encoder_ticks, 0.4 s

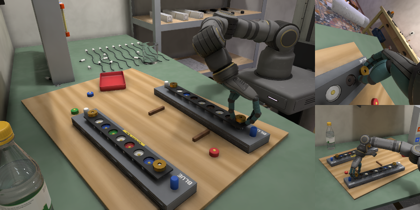R joints 19 77 86 69 -42 79 -73, 475 250 72, 1 -2 -100, -50 86 -2, 30, tips 13 17 105, 18 59 105, 4 60 106. Torso joints 461. Base. Camera 912 653 411, -38 -80 -47, -90 44 -3
2260,2925,3029,2833,1566,2952,1215,30,13,17,105,18,59,105,4,60,106,461,0,0,2048

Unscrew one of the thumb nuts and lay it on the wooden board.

2431,2716,2940,3178,1497,2499,1837,33,13,16,105,18,62,105,4,62,106,462,0,0,2048
